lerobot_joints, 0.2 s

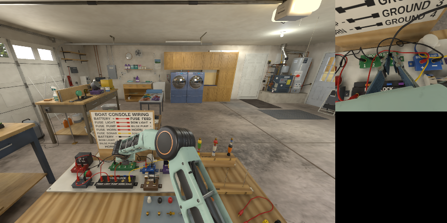R joints -19 52 31 79 -75 40 80, 663 392 91, 61 9 -79, 15 -99 0, 11. Torso joints 324. Base. Camera 13 136 681, 94 1 -34, 1 -100 0
{"j1.pos": -19.4, "j2.pos": 51.9, "j3.pos": 31.2, "j4.pos": 79.1, "j5.pos": -75.5, "j6.pos": 39.6, "j7.pos": 80.3, "grip.pos": 8, "t1.pos": 323.6, "forward.pos": 0.0, "left.pos": 0.0, "turn_left.pos": 0.0}

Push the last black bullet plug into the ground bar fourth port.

{"j1.pos": -20.1, "j2.pos": 52.1, "j3.pos": 30.1, "j4.pos": 79.9, "j5.pos": -77.1, "j6.pos": 38.6, "j7.pos": 82.5, "grip.pos": 0, "t1.pos": 323.7, "forward.pos": 0.0, "left.pos": 0.0, "turn_left.pos": 0.0}
